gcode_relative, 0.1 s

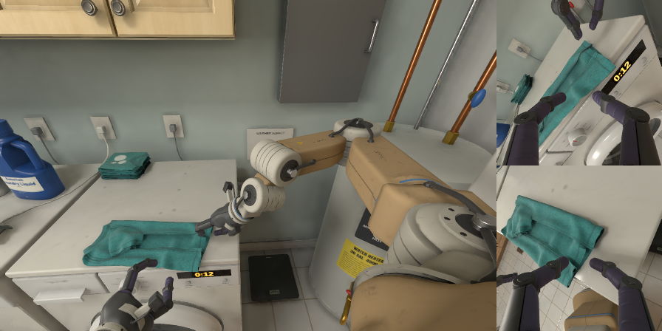R 419 -247 61, 58 21 -79, -29 -85 -44, 29, tips 0 -23 146, 0 23 146. L 414 -103 46, 61 -69 -40, -70 -21 -69, 37, tips 0 27 146, 0 -27 147. Base. Head -45 31. Camera 89 -65 499, 60 -60 -52, -70 -71 0

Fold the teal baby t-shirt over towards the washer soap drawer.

T1 G91 G1 X0.0 Y-1.9 Z0.2 A1.4 B-0.7 C-1.9 S28.8
T2 G91 G1 X-4.8 Y-0.9 Z-1.9 A0.8 B-2.4 C-1.4 S36.7
